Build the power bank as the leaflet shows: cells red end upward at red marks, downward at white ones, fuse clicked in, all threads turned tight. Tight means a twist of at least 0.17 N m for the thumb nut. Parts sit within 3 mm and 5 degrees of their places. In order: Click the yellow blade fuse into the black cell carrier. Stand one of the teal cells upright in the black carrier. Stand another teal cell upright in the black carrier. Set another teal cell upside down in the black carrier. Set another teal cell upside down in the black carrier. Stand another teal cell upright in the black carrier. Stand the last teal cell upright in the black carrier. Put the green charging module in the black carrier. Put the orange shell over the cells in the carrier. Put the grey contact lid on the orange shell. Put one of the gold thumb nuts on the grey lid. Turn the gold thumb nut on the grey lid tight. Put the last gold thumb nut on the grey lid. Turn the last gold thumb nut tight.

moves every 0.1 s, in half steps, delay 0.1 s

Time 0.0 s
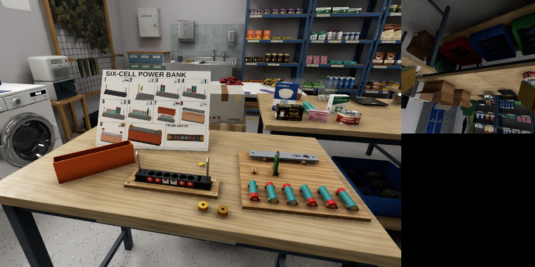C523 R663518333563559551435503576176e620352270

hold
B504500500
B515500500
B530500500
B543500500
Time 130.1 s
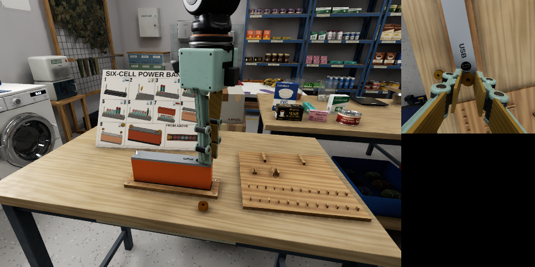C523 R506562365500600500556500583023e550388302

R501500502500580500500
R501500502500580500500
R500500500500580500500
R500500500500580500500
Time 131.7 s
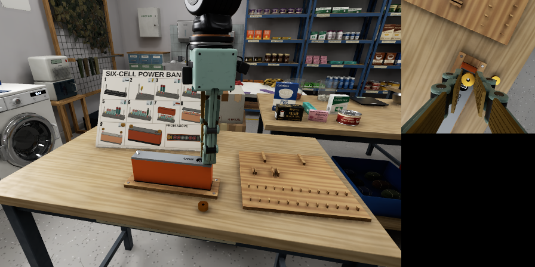C523 R506562365500600499505499400023e550388302

R500500500500576500500
R500500500500576500500
R500500500500578500500
R500500500500566500500
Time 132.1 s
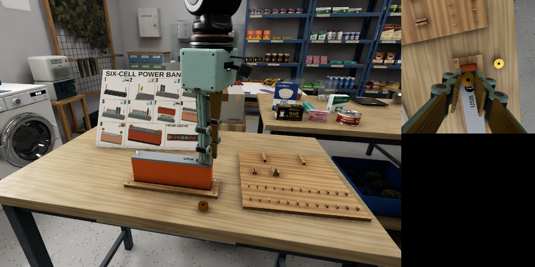C523 R506562365500600500441500419023e550388302

R500500500500534500500
hold
hold
R500500500500500500510
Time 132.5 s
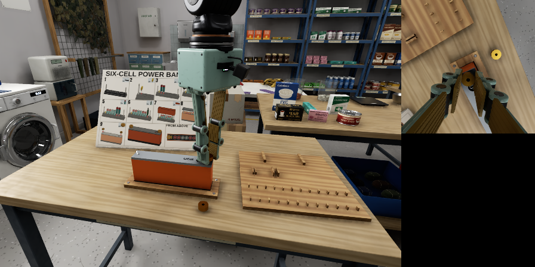C523 R506562365500600500430500429023e550388302

R500500500500500500507
hold
hold
R500500500500498500500
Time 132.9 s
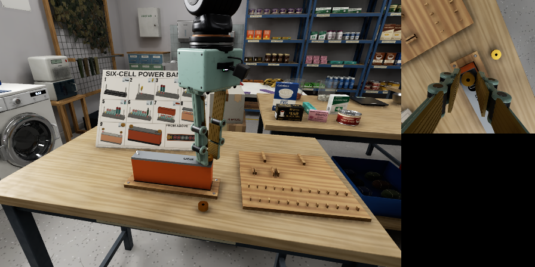C523 R506562365500600500430500429030e550388302

R500500500500472500500
R500500500500440500500
R500500500500424500500
R500500500500422500500
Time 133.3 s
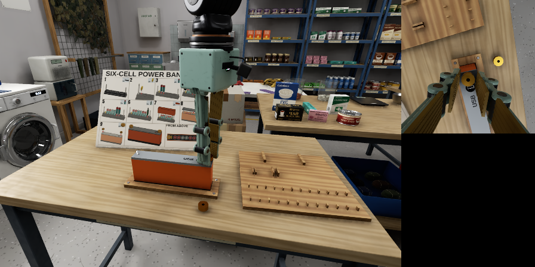C523 R506562365500600500454500411030e550388302

R500500500500422500500
R500500500500422500500
R500500500500422500500
R500500500500422500500
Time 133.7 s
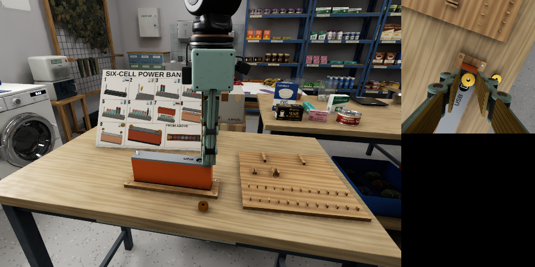C523 R506562365500600500514500401030e550388302

R500500500500422500500
R500500500500422500500
R500500500500422500500
R500500500500422500500
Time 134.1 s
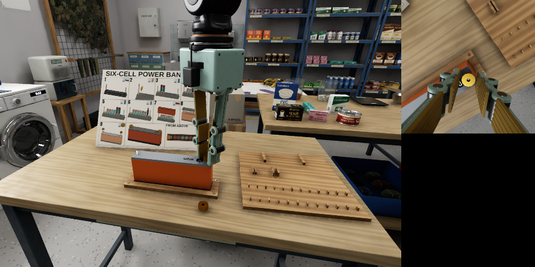C523 R506562365500600500568500427030e550388302

R500500500500422500500
R500500500500422500500
R500500500500422500500
R500500500500422500500
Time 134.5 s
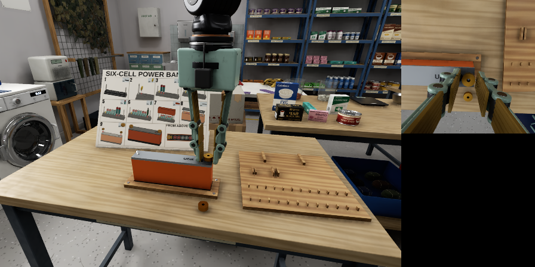C523 R506562365500600500598500479030e550388302

R500500500500422500500
R500500500500422500500
R502500499500422500500
R502500499500422500500
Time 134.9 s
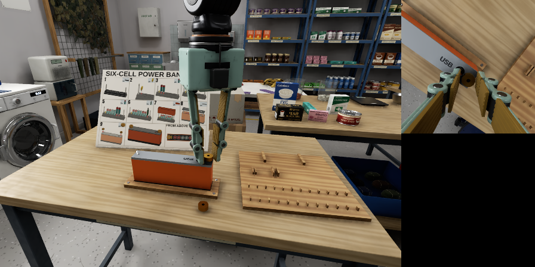C523 R506562365500600500592500539030e550388302

R500500500500422500500
R498500501500422500500
R500500500502422499500
R500500500502422499500
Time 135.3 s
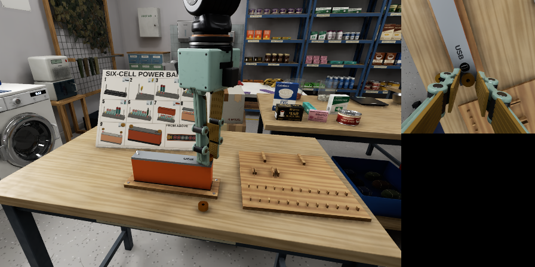C523 R506562365500600500547500588030e550388302

R500498500500424500500
R501500502500422500500
R500500500500422500500
R500500500500422500500
